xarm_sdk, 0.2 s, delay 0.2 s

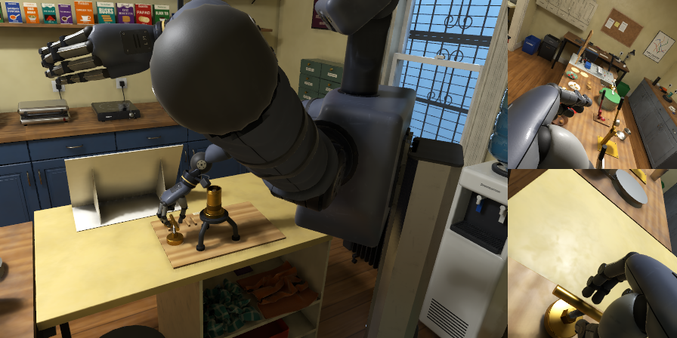R 618 -122 89, 0 0 -100, 62 78 0, 26, tips 15 26 124, 24 67 125, 7 67 125, -10 40 66, -21 39 60. L 435 308 681, 92 -14 -37, -19 -98 -9, 96, tips 15 12 123, 21 -106 124, 4 -106 125, -13 -107 122, -28 -104 102. Base. Camera -84 744 760, 39 -83 -39, -89 -45 4
right.set_servo_cartesian([617.9, -122.5, 89.0, -179.8, 0.2, 141.4])
right.set_gripper_position(229)
right.move_thumb(15.1, 26.2, 124.4)
right.move_index(23.6, 67.1, 125.2)
right.move_middle(6.7, 67.1, 125.4)
right.move_ring(-9.6, 40.4, 66.1)
right.move_little(-21.3, 38.8, 59.6)
left.set_servo_cartesian([434.6, 308.3, 680.7, -166.7, -67.5, -23.0])
left.set_gripper_position(850)
left.move_thumb(15.0, 12.0, 123.1)
left.move_index(21.1, -105.6, 124.2)
left.move_middle(4.0, -106.2, 125.3)
left.move_ring(-12.6, -106.9, 121.5)
left.move_little(-28.1, -104.4, 102.2)
base.move(0.0, 0.0, 0.0)

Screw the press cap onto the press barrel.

right.set_servo_cartesian([618.0, -122.7, 89.2, -179.9, 0.2, 141.4])
right.set_gripper_position(120)
right.move_thumb(15.1, 33.5, 124.5)
right.move_index(23.6, 61.6, 125.2)
right.move_middle(6.7, 60.1, 125.4)
right.move_ring(-9.7, 40.6, 65.5)
right.move_little(-21.1, 38.7, 59.7)
left.set_servo_cartesian([434.5, 308.1, 680.7, -166.7, -67.5, -23.0])
base.move(0.3, 0.0, 0.0)
